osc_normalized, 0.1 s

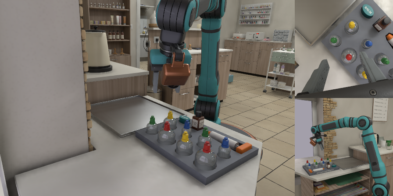R 578 424 918, -9 -29 -95, -95 30 0, 60. Camera 903 1016 1096, -38 -87 -30, -92 40 2

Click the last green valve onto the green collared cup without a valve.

[-0.012, 0.045, -0.002, 0.000, 0.000, 0.000, -0.09]
